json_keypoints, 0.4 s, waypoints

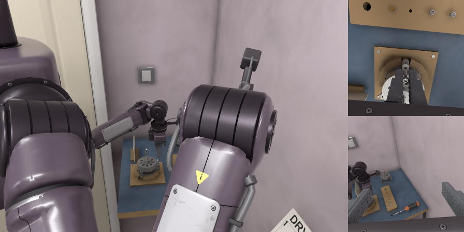R 427 -248 504, 70 63 -33, 66 -75 -3, 110. L 529 206 107, 0 0 -100, -46 -89 0, 8. Base. Camera 48 -554 707, 54 73 -42, 81 -59 1
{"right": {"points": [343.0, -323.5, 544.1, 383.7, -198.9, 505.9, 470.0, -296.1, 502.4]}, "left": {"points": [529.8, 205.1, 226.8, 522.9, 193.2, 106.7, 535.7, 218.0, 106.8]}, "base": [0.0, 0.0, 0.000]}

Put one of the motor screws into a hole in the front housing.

{"right": {"points": [343.6, -323.2, 544.0, 384.3, -198.7, 505.7, 470.6, -295.9, 502.2]}, "left": {"points": [532.0, 205.9, 211.0, 524.9, 194.1, 91.1, 536.4, 216.3, 90.8]}, "base": [0.1, 0.0, 0.000]}
